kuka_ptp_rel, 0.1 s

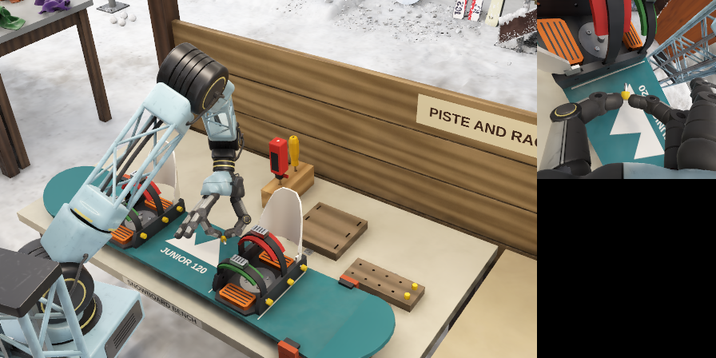R joints 33 48 33 105 -35 85 -118, 517 -150 113, -69 -21 -70, -61 70 38, 7, tips 0 -18 158, 30 109 169, 0 13 161, -30 114 166. Torso joints 544. Base. Camera -652 -810 1239, 75 33 -58, 36 -93 -6

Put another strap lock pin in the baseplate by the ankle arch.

PTP_REL {A1 -0.62, A2 -0.26, A3 0.34, A4 1.38, A5 -2.80, A6 0.28, A7 -3.04}
GRIP(0.0)
